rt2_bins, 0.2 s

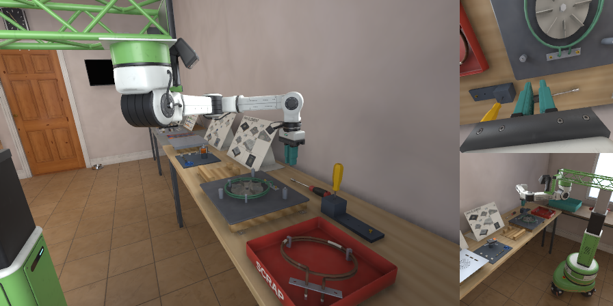R 821 15 181, 0 0 -100, 0 100 0, 16. Base. Camera 281 -658 479, 37 88 -29, 91 -40 -5

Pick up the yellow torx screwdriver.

0 135 95 143 128 128 128 212 128 128 128
